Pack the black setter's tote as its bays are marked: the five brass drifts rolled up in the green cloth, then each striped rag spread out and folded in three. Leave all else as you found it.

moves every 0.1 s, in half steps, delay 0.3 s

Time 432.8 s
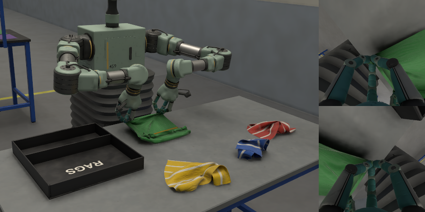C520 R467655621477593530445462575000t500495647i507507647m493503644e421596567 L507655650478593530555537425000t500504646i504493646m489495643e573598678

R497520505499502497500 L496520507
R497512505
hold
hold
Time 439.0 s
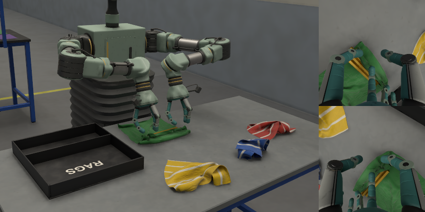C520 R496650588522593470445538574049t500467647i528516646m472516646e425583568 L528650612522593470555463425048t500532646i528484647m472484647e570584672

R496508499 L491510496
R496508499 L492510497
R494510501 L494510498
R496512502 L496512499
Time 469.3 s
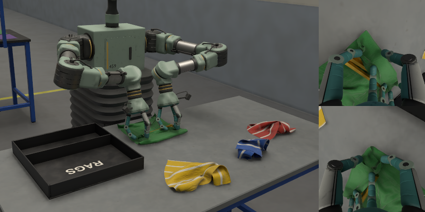C520 R487660594522593470445537575049t500467647i528516646m472516647e422592567 L519659616522592469555462426047t500533647i529483647m474489645e566590667

R499480502t500501500i499500500m501500499 L498492506504500498500t500499500i499501500m497488503
R498462503t500504499i495497499m506496498 L497476508t500496499i495503498m504499500
R495446508499498502500t500502500i499499500m502498500 L497460512506500499500t500492498i490506497m510505497
R483446522507498507500t500504499i495497499m504496499 L491452528511500505500t500490497i487508495m515510494
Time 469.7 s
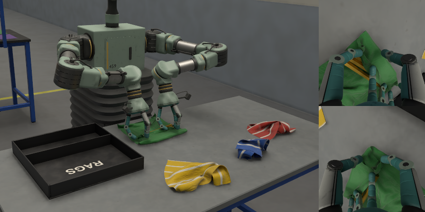C520 R487660594522593470445537575049t500467647i528516646m472517647e422591567 L519659617521593469555462426048t500533647i528483647m473485646e566590667

R470456535516500513500t500501501i500500501m499500501 L484456550520500510500t500494499i493504498m508507497
R460468548522500517500t500502499i496498499m503498499 L479466565523500515500t500504502i505497503m493497503
R455474552524500518500t500499500i501501500m499501500 L476474573527500517500t500505503m491495504
R452480555526500519500t500501500 L475480575526500519500t500504502
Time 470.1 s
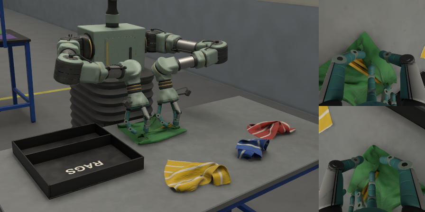C520 R486653595521593471444536575042t500470646i525514646m475515646e422587567 L518654618521593472555464425031t500526645i520488644m481488644e566586667

R451486557526500519500t500498501i501501501m499501501 L471484577526500519500i502499501
R452494559524500518500t500503499i496497499m504498499 L468492575522500517500m499500500
R452502559521500516500t500501500i499499500m501499500 L465500575521500516500t500499500
R451510561517500514500t500504499i496498499m504498499 L464510574518500512500
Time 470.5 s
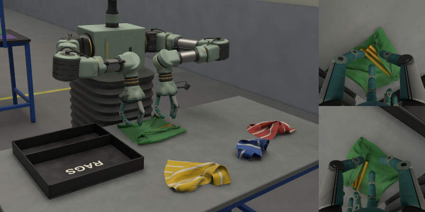C520 R479649603512598483442521579041t500471646i524514646m476514646e420585567 L515650630513598485558480421039t500528647i524486647m477486646e569584671

R451516561514500511500t500500501i502501501m499500501 L460516572515500510500
R452520559512500510500t500502499i497498499m503498499 L461520568513500509500m501500500
R455520554512500508500t500499501i501500501m499500501 L462518561511500509500i499501500
R464516544510500507500i501501501 L471514548510500507500
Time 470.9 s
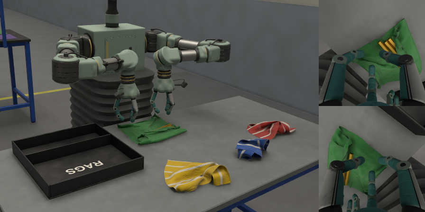C520 R471649613503600495441506580037t500473646i522513646m477513646e420587567 L509650642504600497559495419040t500528647i524486647m476486646e570587673

R475510531507500504500t500499501m498501501 L479510536508500505500
hold
R492500509
hold
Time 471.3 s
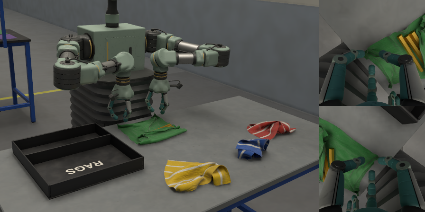C520 R464652622498600502441497580036t500473646i522512646m478513646e421593567 L503653652499600503559503419039t500527647i524487647m476486646e570593672

hold
R499498502
hold
hold
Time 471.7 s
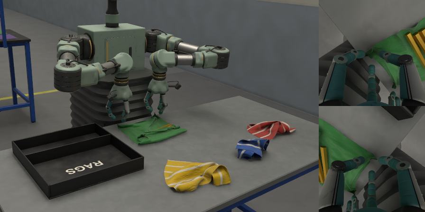C520 R462653624497600504441495580038t500473647i523513647m477513647e421594567 L502654654498600506559506419038t500527647i523487647m477486646e569594672

R499502502 L498502503
R499508502t500501500m501500500 L496506502t500499500m501501500
R499514502502500501500 L495512504497500501500
R499520502i499499500 L493518503i499500500m500501500
R498524503t500501500 L492522505t500499500m501500500
R499526504 L492524505
R499528504 L491524503
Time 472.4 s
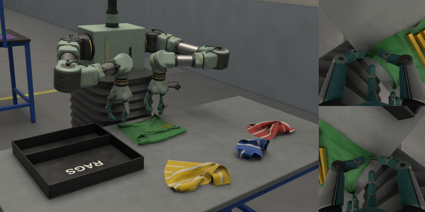C520 R462654624497600504441495580037t500474647i523513647m477513647e421595567 L501655655497600506559506419037t500527647i523487647m477487646e569595672

R499526504t500501500i499499500m501499500 L492524505t500499500i498501500
R498522503i500500499 L493520503497498501500i499501500m500501500
R499514502 L495514504
R499508502 L496508502
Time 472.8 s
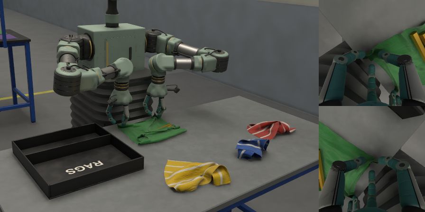C520 R462659624497600504441494580035t500474647i522513647m478513646e421598567 L500659655497600505559505419036t500526647i523487647m478487646e569599672

L498502503500500500500
Ri500500501 L499500502
hold
hold
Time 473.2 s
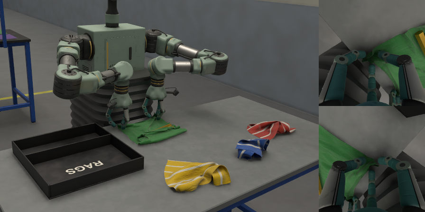C520 R462662624497600504441494580034t500475647i522512646m478512646e420600568 L500662655497600504560505420034t500525647i522488647m478488646e568601672

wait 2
R499500502
R499502502 L499500502
R498504503 L499502502
R498504503 L499504502
R498504503 L499504502
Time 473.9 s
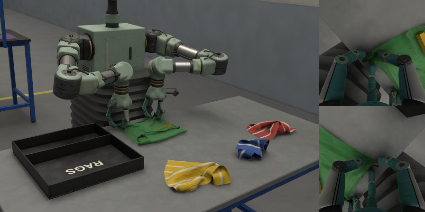C520 R462663624497600504441494580034t500475647i522512647m478512646e420601568 L500662655497600504559505420034t500525647i522488647m478488646e568601672

R498504503t500499500 L498506503
R499504502t500504500i495497500m504498500 L498504503t500495500i495503500m504502500
hold
Ri495497500m504498500 L499502502i495503499m504502500
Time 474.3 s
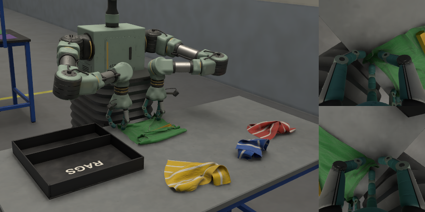C520 R462663624497600504441495580033t500476646i522512647m478512646e420601568 L500663655497600504559505420034t500524646i522488647m478488646e568602672

Rt500503501i495497500m504498500 L499502502t500497500i495503499m504502500
Rt500503501i495497500m504498500 Lt500497501i495503500m504502500
Ri495497500m504497500 L498504503t500497501m504502500
Rt500503501i495497500m504497500 Lt500497501i496502500m504502500
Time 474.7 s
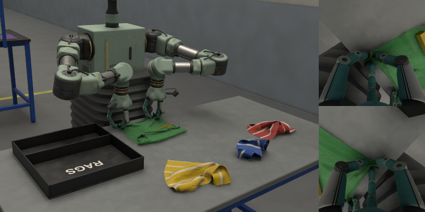C520 R462663624497600504441495580024t500481646i517510647m482510647e420601568 L500663655497600504559505420023t500519646i517491647m481490646e568602672

Rt500503501i495497500m504497500 Lt500497501i495503500m504502500
Rt500504501i495497500m505498500 L498502503t500497501i495503500m504502500
Rt500504500i494497499m505498500 Lt500497501i495503500m504502500
Rt500499500i494497499m505497500 Lt500496501i495503500m504503500
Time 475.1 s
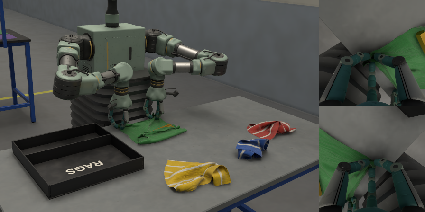C520 R462663624497600504441495580012t500486646i511506647m487507647e420601568 L500663655497600503560504420012t500513646i511494647m486492647e568602672

Rt500498500i494497499m505497500 Lt500496501i495503500m504503500
Ri495497499m505497499 Lt500501500i494503499m505503500
Ri494497499m506497499 Li493504498m506503499
Ri493497499m507497499 Lt500501499i497502498m507504499
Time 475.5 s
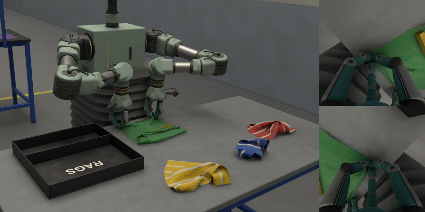C520 R462663624497600504441495580005t500488646i507504647m491505647e420601568 L500663655497600504560505420005t500510647i508495648m489494647e568602672

Ri497500499m505498499 Lt500498499i496502498m504502498
R500504500t500510496i485493491m515493491 L500504500t500488494i484508490m515508490
R500504500t500520489i473487479m527487479 Lt500479488i473514479m526514480
Rt500526484i466483469m534482470 Lt500474483i466518470m533518471
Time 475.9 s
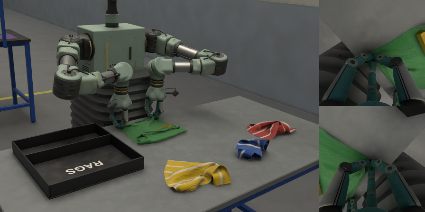C520 R462663625497600504441495580004t500485647i506501649m492503649e420601568 L499663655497600504559505420004t500512647i508497648m491496648e568602672

hold
hold
hold
R502502501 L500502500
hold
